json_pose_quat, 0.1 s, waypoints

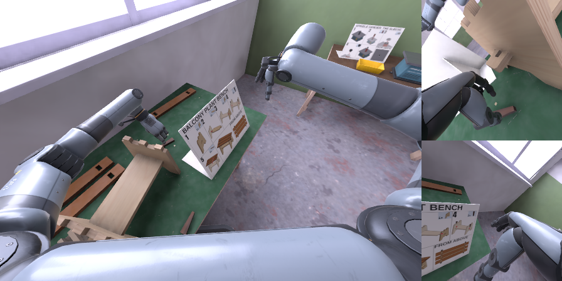R 628 -250 1102, 1 0 -100, 100 0 1, 96, tips 17 -13 122, 29 106 123, 6 107 125, -18 107 121. L 579 231 852, 9 -12 -99, 59 80 -4, 22, tips 17 -20 123, 26 -73 125, 6 -44 75, -13 -40 67. Base. Camera 123 -4 1442, 59 -3 -81, -6 -100 0
{"right": {"position": [0.628, -0.250, 1.102], "rotation": [0.004, 0.707, 0.707, 0.005], "gripper": 0.096, "thumb": [0.017, -0.013, 0.122], "index": [0.029, 0.106, 0.123], "middle": [0.006, 0.107, 0.125], "ring": [-0.018, 0.107, 0.121]}, "left": {"position": [0.579, 0.231, 0.852], "rotation": [0.063, 0.311, 0.947, -0.042], "gripper": 0.022, "thumb": [0.017, -0.020, 0.123], "index": [0.026, -0.073, 0.125], "middle": [0.006, -0.044, 0.075], "ring": [-0.013, -0.040, 0.067]}, "base": [0.000, 0.000, 0.000]}

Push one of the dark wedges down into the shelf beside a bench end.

{"right": {"position": [0.628, -0.249, 1.101], "thumb": [0.018, -0.013, 0.122], "index": [0.029, 0.105, 0.124]}, "left": {"position": [0.579, 0.231, 0.832], "rotation": [0.061, 0.309, 0.948, -0.040], "gripper": 0.019, "thumb": [0.017, -0.021, 0.123], "index": [0.026, -0.071, 0.125]}}
